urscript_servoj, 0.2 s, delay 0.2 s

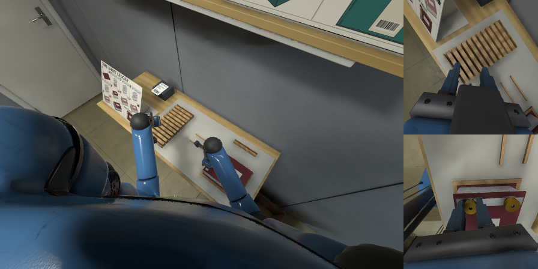R joints -44 6 99 0 -106 147, 364 54 111, 0 0 -100, 97 -23 0, 25. L joints 25 -5 125 0 -85 0, 467 396 220, 52 24 -82, 42 -91 0, 44. Torso joints 797. Base. Head 17 60. Camera 95 19 886, 48 14 -86, 29 -96 0
servoj([-0.7593, 0.1096, 1.7363, 0.0008, -1.8474, 2.5670]) # right
rq_move(187) # right
servoj([0.4371, -0.0863, 2.1823, 0.0020, -1.4870, -0.0005]) # left
rq_move(135) # left
set_torso([0.797])
set_base([0.000, 0.000, 0.0000])
set_head([0.2905, 1.0415])

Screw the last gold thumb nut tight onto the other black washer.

servoj([-0.7584, 0.1105, 1.7340, 0.0017, -1.8461, 2.8647]) # right
rq_move(255) # right
set_base([0.000, 0.000, -0.0001])
